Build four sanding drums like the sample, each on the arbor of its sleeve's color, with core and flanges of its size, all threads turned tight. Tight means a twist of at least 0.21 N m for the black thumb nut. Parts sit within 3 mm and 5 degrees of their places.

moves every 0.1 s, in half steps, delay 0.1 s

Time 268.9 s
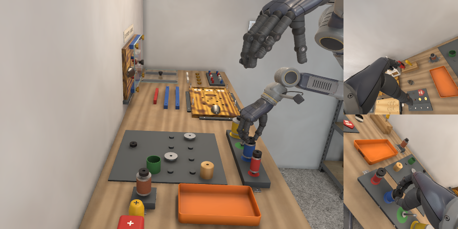C524 R573618466501600500403501475019t515530624i524565625m506564625r490542557l478542551e672584473 L548528378500600500597500524096t515512623i521394624m504394625r487393622l472396602e606521434

R504500498500578500500e504498495
R503500500502580501500e484512497
R503500500502584501500
R503500500500590500500
R501500498500592500500e419540488
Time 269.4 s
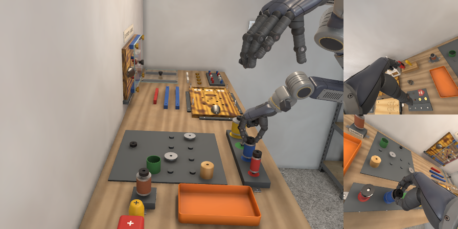C524 R573618465500600500412500548019t515530624i524565625m506564625r490542556l478542551e672584469 L547529378500600500597500524096t515512623i521394624m504394625r487393622l472396602e606521434

R501500498500580500500
R502500501500546500500
Rt507523492m500488495r500501499
R504498501498502499500
hold
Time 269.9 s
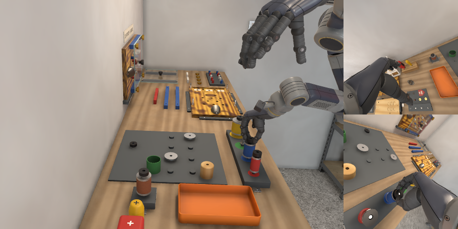C524 R572618465500600501450499587019t512530623i524564625m506564625r490542556l478542551e657590467 L547529378500600500597500524096t515512623i521394624m504394625r487393622l472396602e606521434

Rt508524491
Rt505516495i498492497m500493497
Rt501504499i500498499m500498499
R503498500t500499500i500501500m500501500
R503496500t500498500i500502500m500502500
R503496500500490500500t500497500i500503500m500503500
R503498500500454500500t501495500i500505500m500505500r500499501l500500501
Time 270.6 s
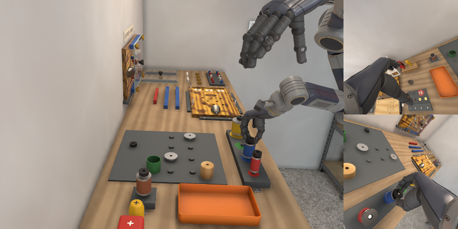C524 R572617465500600500450500587023t512528624i525566625m506566625r490543556l478542550e657591467 L547528378500600500597500524096t515512623i521394624m504394625r487393622l472396602e606521434

R504500498500422500500t502495500m500505500r500498504l500498504
R504498501500408500500i499503500r500497505l501497504
R503498503500404500500t502498501r500499506l501499503
R502500501500404503500l500500502
R502500501500406503500r500499503l500500502
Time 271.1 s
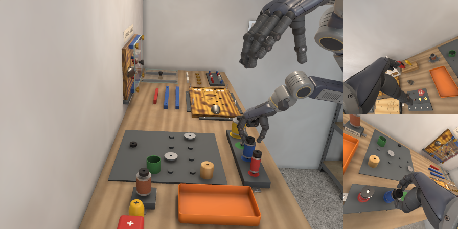C524 R573617465501600500407501536034t514522624i524571625m506571625r490540561l478539554e672584472 L548528378500600500597500524096t515512623i521394624m504394625r487393622l472396602e606521434

R502498501500408500500r500500502
R502498501500408500500r500500502l501500502
R503498500499406502500r500500502
R501498498499404502500r500500502l500500502
R501498498499402502500l500500502
